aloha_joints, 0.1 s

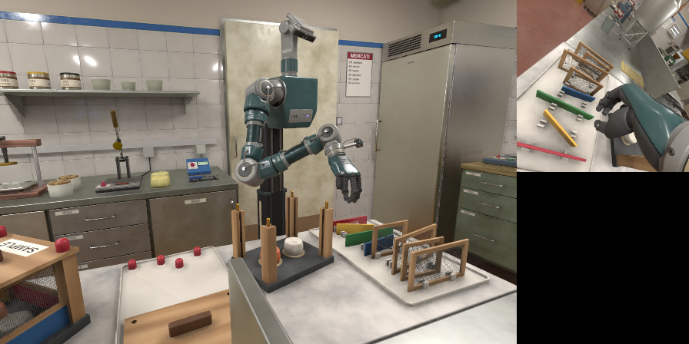R joints 14 21 -32 120 -6 -97 53, 484 -113 150, 4 -2 -100, 94 -35 5, 15, tips 15 32 125, 24 62 125, 6 62 125, -10 41 66, -22 39 60. Torso joints 891. Base. Camera 1026 -809 406, -82 53 -19, 55 84 -2
[0.248, 0.375, -0.562, 2.102, -0.113, -1.692, 0.925, 0.16, 0.015, 0.032, 0.125, 0.024, 0.062, 0.125, 0.006, 0.062, 0.125, -0.010, 0.041, 0.066, -0.022, 0.039, 0.060, 0.891, 0.000, 0.000, 0.000]

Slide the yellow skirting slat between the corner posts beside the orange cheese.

[0.264, 0.239, -0.648, 1.985, -0.300, -1.764, 1.064, 0.16, 0.015, 0.031, 0.125, 0.024, 0.062, 0.125, 0.006, 0.062, 0.125, -0.010, 0.041, 0.066, -0.021, 0.039, 0.060, 0.891, 0.000, 0.000, 0.000]
